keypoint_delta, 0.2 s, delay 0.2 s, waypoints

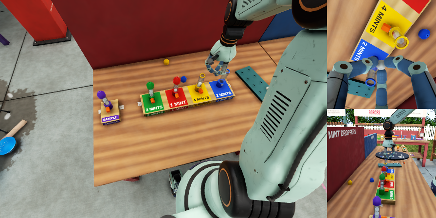R 235 500 462, 1 100 0, -26 1 97, 13, tips 0 -15 146, 12 7 145, -13 8 145. Base. Head -14 62. Camera 685, 0 88 47, 100 0 0

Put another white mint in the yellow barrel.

R462506506493500514500499489t500503499i496497498m502499499 B500500500 E501500
